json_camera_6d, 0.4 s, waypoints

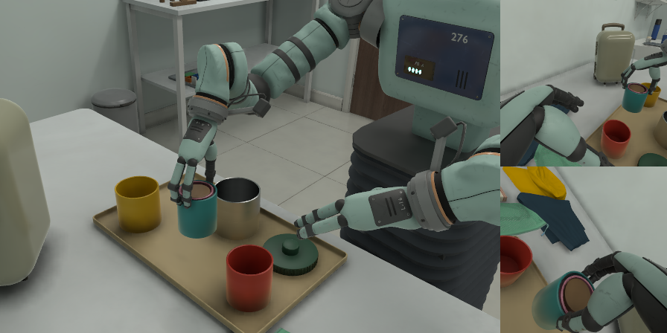R -85 38 759, -3 87 50, -47 43 -77, 58, tips 13 5 105, 18 76 106, 3 76 105. L 111 67 595, -27 28 92, 93 -16 32, 81, tips 13 10 103, 18 -89 104, 3 -90 105. Base. Camera 573, 3 -87 -49
{"right": {"position": [-0.085, 0.038, 0.759], "rotation": [0.882, 0.259, -0.395, -0.471, 0.428, -0.771], "gripper": 0.058, "thumb": [0.013, 0.005, 0.105], "index": [0.018, 0.076, 0.106], "middle": [0.003, 0.076, 0.105]}, "left": {"position": [0.111, 0.067, 0.595], "rotation": [-0.238, -0.946, 0.222, 0.933, -0.158, 0.324], "gripper": 0.081, "thumb": [0.013, 0.010, 0.103], "index": [0.018, -0.089, 0.104], "middle": [0.003, -0.090, 0.105]}, "base": [0.000, 0.000, 0.000]}

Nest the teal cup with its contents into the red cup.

{"right": {"position": [0.004, 0.070, 0.695], "rotation": [0.986, 0.104, -0.128, -0.162, 0.487, -0.858], "gripper": 0.043, "thumb": [0.016, 0.047, 0.094], "index": [0.017, 0.048, 0.102], "middle": [0.004, 0.061, 0.102]}, "left": {"position": [0.111, 0.067, 0.594], "rotation": [-0.238, -0.945, 0.222, 0.933, -0.158, 0.325], "gripper": 0.081, "thumb": [0.013, 0.010, 0.103], "index": [0.018, -0.089, 0.104], "middle": [0.003, -0.090, 0.105]}, "base": [0.000, 0.000, 0.000]}
